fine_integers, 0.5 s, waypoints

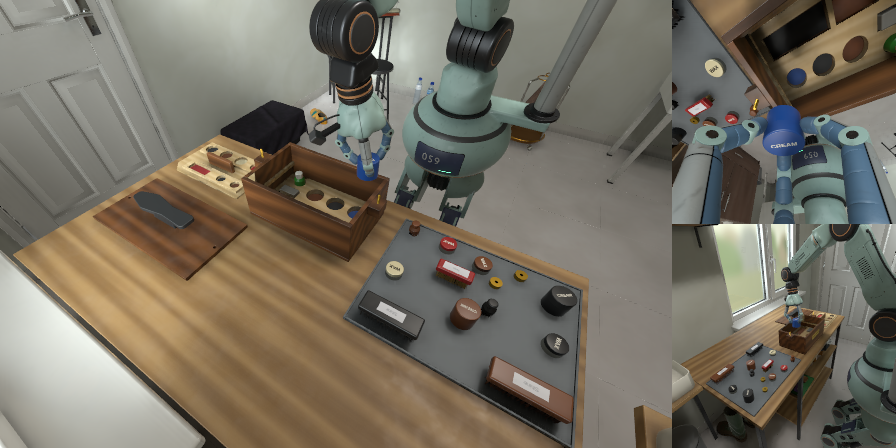R 407 -72 202, -23 13 -96, -83 -54 13, 41, tips 0 -29 146, 25 14 146, -24 14 146. Base. Camera 888 145 561, -59 -36 -72, -53 85 1
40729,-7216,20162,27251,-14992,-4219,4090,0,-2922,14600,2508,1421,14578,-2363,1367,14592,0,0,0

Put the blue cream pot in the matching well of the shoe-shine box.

39295,-9818,11129,26963,-15464,-4239,2599,0,-1783,14211,1101,655,14022,-971,578,14000,-11,8,-1
